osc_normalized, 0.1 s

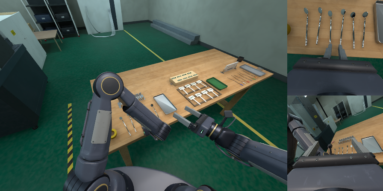R 373 -115 296, 60 80 -7, 72 -57 -40, 110. L 412 45 51, 50 35 -79, 56 -83 -1, 21. Camera 52 12 702, 70 11 -71, 16 -99 0

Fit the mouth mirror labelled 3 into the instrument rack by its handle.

[0.000, 0.000, 0.000, 0.000, 0.000, 0.000, -1.00, 0.035, 0.006, -0.011, -0.060, 0.093, -0.011, 0.62]
